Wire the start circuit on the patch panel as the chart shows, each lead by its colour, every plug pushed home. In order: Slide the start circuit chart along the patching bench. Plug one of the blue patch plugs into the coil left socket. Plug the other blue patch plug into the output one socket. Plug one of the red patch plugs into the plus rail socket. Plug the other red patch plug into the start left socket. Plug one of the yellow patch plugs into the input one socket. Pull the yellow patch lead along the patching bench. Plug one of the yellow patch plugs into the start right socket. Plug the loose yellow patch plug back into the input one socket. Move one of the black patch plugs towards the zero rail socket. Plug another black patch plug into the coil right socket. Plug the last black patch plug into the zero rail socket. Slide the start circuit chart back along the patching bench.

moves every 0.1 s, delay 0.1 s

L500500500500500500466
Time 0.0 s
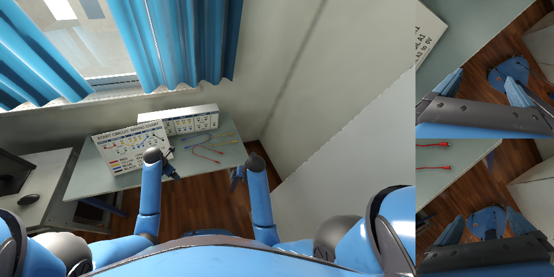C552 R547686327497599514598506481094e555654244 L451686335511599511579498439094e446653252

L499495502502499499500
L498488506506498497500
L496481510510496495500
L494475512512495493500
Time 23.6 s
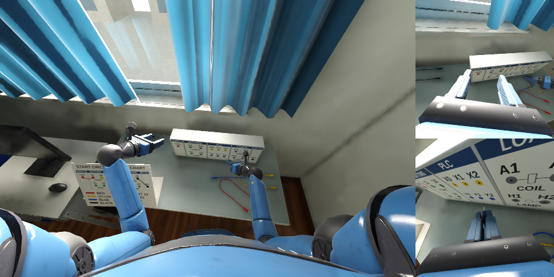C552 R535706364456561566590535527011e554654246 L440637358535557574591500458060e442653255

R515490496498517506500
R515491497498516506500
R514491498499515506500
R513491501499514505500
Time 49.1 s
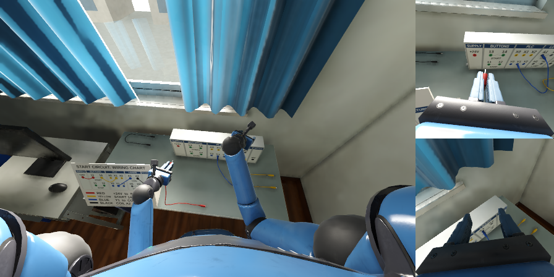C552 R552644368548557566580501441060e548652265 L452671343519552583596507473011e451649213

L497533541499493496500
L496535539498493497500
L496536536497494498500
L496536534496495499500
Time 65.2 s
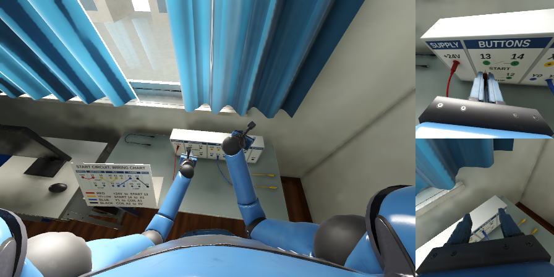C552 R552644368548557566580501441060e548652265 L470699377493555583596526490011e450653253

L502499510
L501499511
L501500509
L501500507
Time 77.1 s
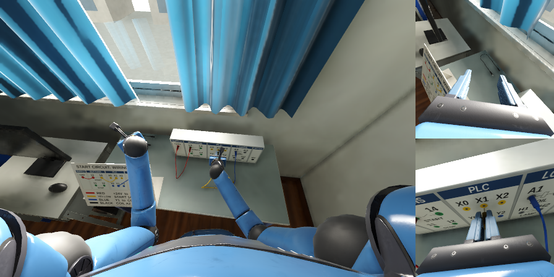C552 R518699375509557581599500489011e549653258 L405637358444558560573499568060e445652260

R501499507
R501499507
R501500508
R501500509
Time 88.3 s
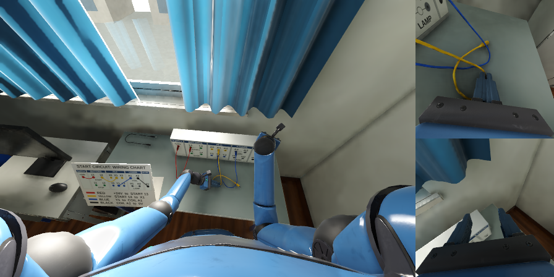C552 R585649370549558566580500441060e555653262 L520731335582557497496500400003e456646278

hold
hold
hold
L499497499500499501500
L496490497500498500500
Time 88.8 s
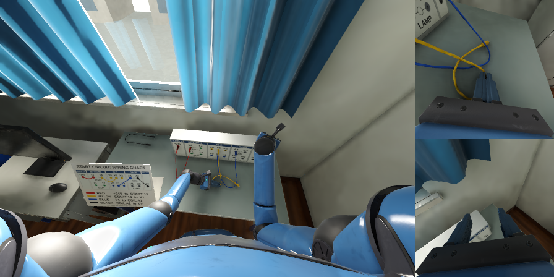C552 R585649370549558566580500441060e555653262 L520731334582557497496500400003e456646277

L491484494500497500500
L486482491500496499500
L481485487500494499500
L478490486500493499500
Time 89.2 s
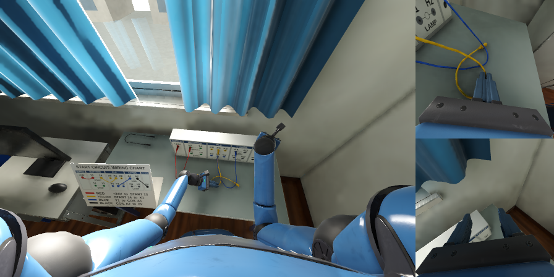C552 R585649370548558566580500441060e555653261 L515724331582557501502500400003e450652260

L476496485500492500500
L475501485500492500500
L474507483500492500500
L474512479499493501500
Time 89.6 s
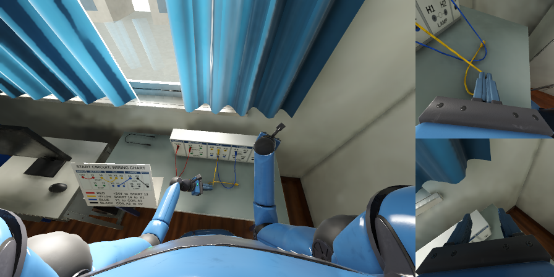C552 R585649370548558566580500441060e555653261 L506722327582556512513501401003e448653249

L474515475498494501500
L474517470497495501500
L476519466496497502500
L480508484500495501500
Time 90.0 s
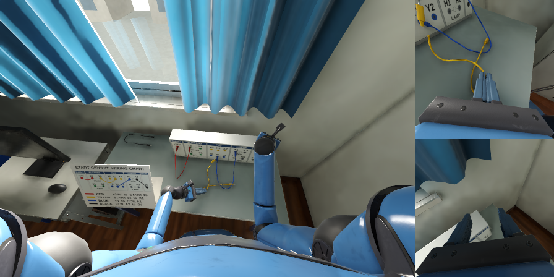C552 R585650370548558566580500441060e554653260 L495727318580556521525500403003e446653237

L486507492500496500500
L493505497500497500500
L498503500
hold
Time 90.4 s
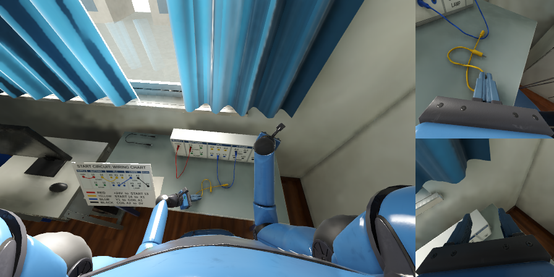C551 R585649370549558566580500441060e555653262 L489730315579556526531500405003e448653234

hold
hold
hold
hold
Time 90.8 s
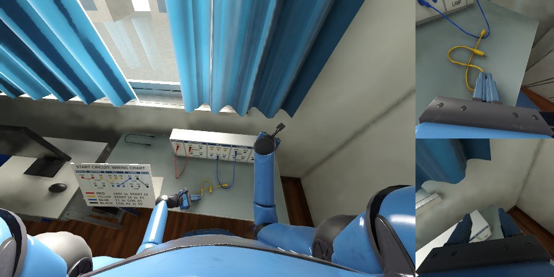C552 R585649370549558566580500441060e555653261 L489730315578557526531500405003e447653233

L500500500
hold
hold
hold
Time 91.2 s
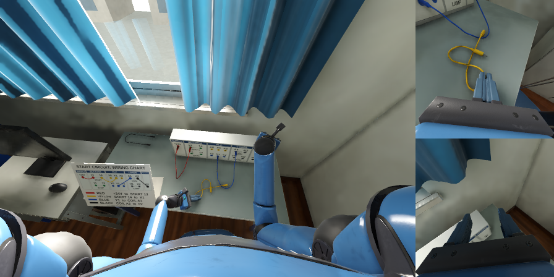C552 R585649370549558566580500441060e555653261 L489730315578557526531500405003e447653233

hold
L496493502500497500500
L491486504500493500500
L488480504500490500500
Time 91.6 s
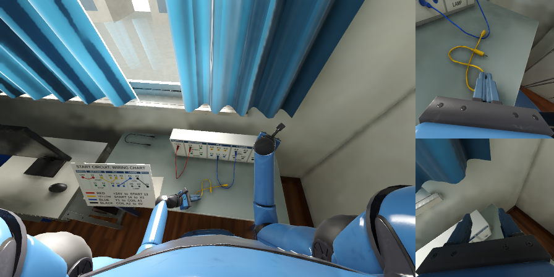C552 R585649370549558566580500441060e555653261 L488729315578557527533500405003e448653232

L487476505500488500500
L486475506500487500500
L485475507500486500500
L484475507500485500500
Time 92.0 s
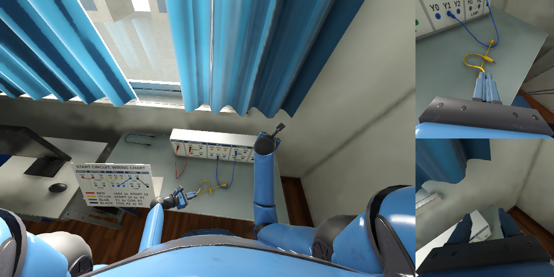C552 R585649370549558566580500441060e555653261 L482719318572557540548500412003e449651222

L483475508500484500500
L482475508500484500500
L482475509500484500500
L482476509500484500500
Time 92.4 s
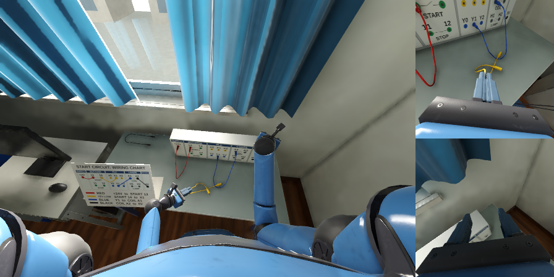C552 R585649370549558566580500441060e555653261 L475708321561557555567500426003e451649214

L482476508501484500500
L484478506501486500500
L487482505500489500500
L491487504500492500500
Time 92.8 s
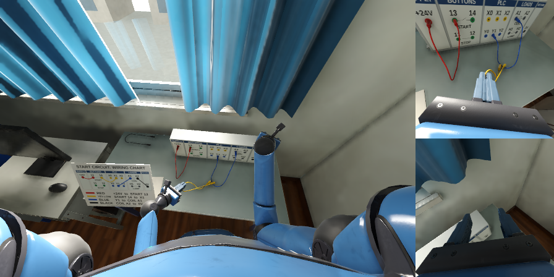C552 R585649370549558566580500441060e555653261 L467698324546557568583500444003e452646207

L494492503501495500500
L497496501
L499498501500499500500
L500500500
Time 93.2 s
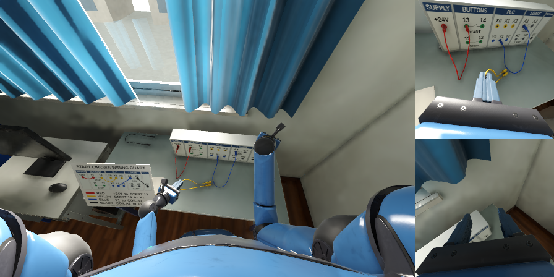C552 R585649370549558566580500441060e555653261 L464694325541557572587500451003e453646206

hold
hold
hold
L501498501
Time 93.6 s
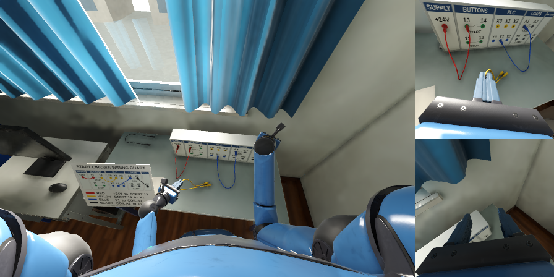C552 R585649370549558566580500441060e555653261 L464694325540557572587500451003e452646206

L504492504500503500500
L508485507500506500500
L511480510500507500500
L514476511500509500500
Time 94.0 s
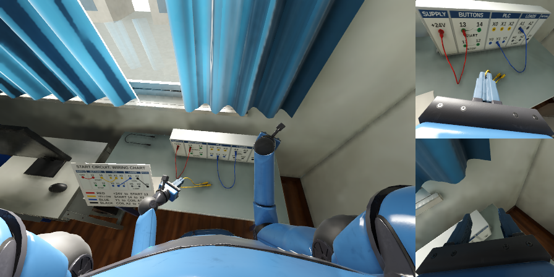C552 R585649370549558566580500441060e555653261 L466689328544557570584500446003e452647208

L515474511500510499500
L515474512500510499500
L515473512500510500500
L515473512500510500500
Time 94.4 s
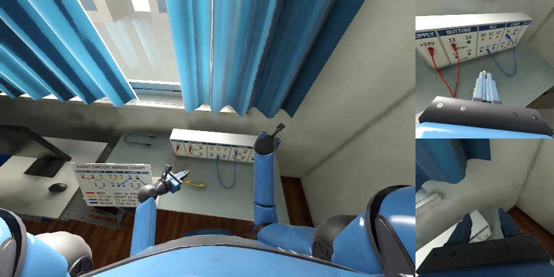C552 R585649370549558566580500441060e555653261 L473678333554557563576500435003e450650215

L515474513500511500500
L516476514500512500500
L517479515500514500500
L518480517500515499500
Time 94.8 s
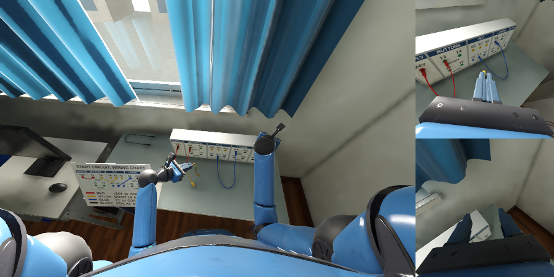C552 R585649370549558566580500441060e555653261 L480667339563557552563501423003e448653228

L518481518500516499500
L518482518500517500500
L518484518500517500500
L518487518500516500500
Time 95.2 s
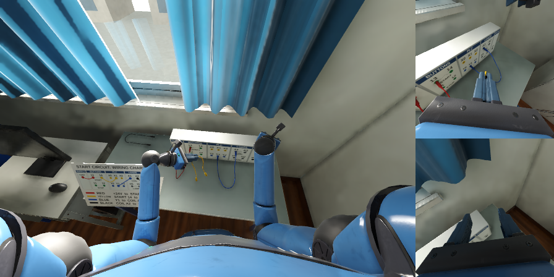C552 R585649370549558566580500441060e555653261 L488659347575557535542500409003e447653248

L517491517500513500500
L514494514500511500500
L510497510500507500500
L506500507500504500500
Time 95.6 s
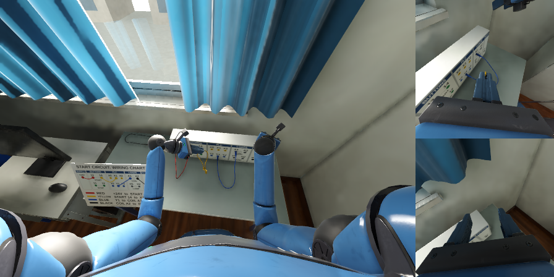C552 R585649370549558566580500441060e555653261 L495656353580557520524500403003e447651265

hold
hold
hold
hold
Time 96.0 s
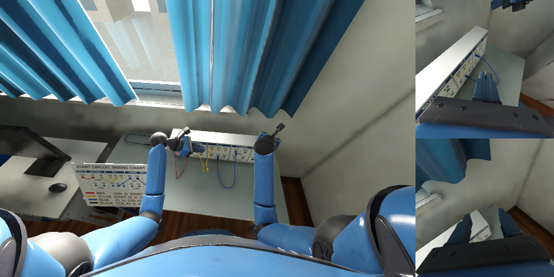C552 R585649370549558566580500441060e555653261 L496656355580557518522500402003e447650269

hold
hold
hold
hold
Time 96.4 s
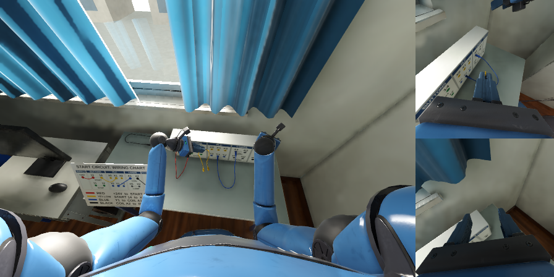C552 R585649370549558566580500441060e555653261 L496656355580557518522500402003e447650269

hold
hold
hold
hold
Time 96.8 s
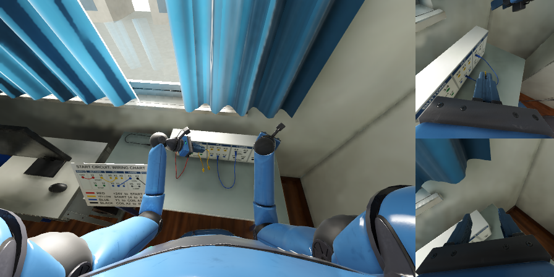C552 R585649370549558566580500441060e555653261 L496656355580557518522500402003e447650269

L500507494
L499514488
L498519483
L497521479
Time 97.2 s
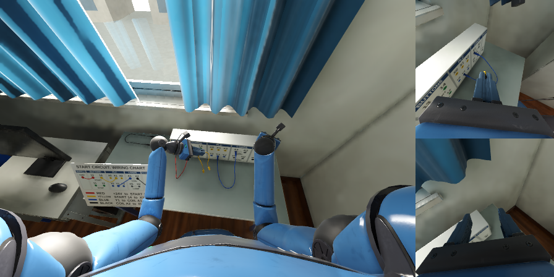C552 R585649370549558566580500441060e555653261 L495660351580557518522500402003e447651265

L497522476
L497522475
L497521474
L496520473
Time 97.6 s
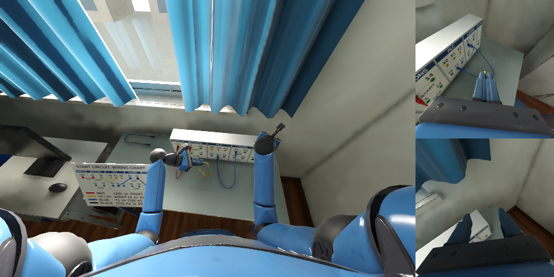C552 R585649370549558566580500441060e555653261 L494670341580557518522500403003e447653254

L496519473
L497519472
L497520474
L496521476
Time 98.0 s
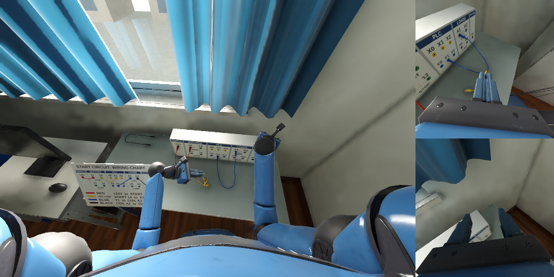C552 R585649370549558566580500441060e555653261 L492679329580557518522500403003e447654240

L497524477
L497526479
L497526480
L497527481
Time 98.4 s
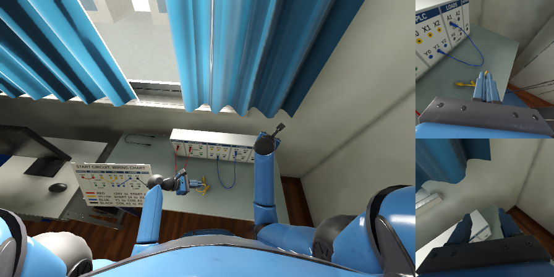C552 R585649370549558566580500441060e555653261 L491690319580556518522500402003e447653230

L497528481
L497528482
L498528485
L499530487
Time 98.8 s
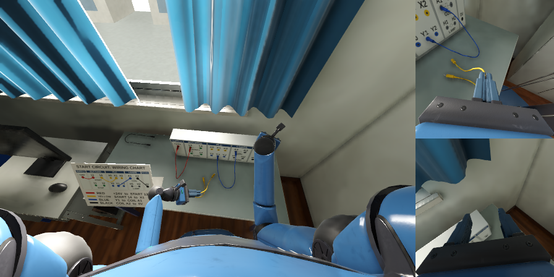C552 R585649370549558566580500441060e555653261 L490702311581556518522500402003e448652223

L499532491
L499532495
L499532497
L499532497
